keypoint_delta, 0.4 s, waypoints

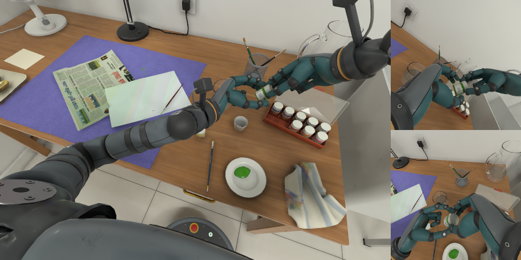R 186 311 310, -64 77 -3, 36 34 87, 25, tips 13 23 124, 25 62 126, 6 63 125, -10 43 56, -22 42 51. L 165 332 310, 99 16 0, 1 -1 -100, 42, tips 15 -19 124, 24 -75 126, 7 -75 125, -10 -40 66, -21 -39 60. Camera 1280, 0 85 53, 100 0 0

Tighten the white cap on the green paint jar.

R500500500506505513495495487t502512498i498492497m500495498r500500500l500500500 L499495490501511520494507511t500499500i500500500m500501500r500500499l500500500
